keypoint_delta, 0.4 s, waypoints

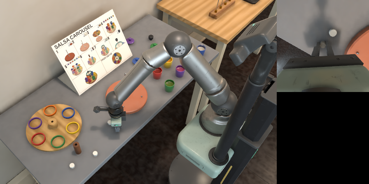R -98 1188 736, 0 100 0, -4 0 100, 20. Base. Camera 1203, 0 78 63, 100 0 0

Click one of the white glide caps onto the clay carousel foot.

R515472522498500520500500479 B500500500
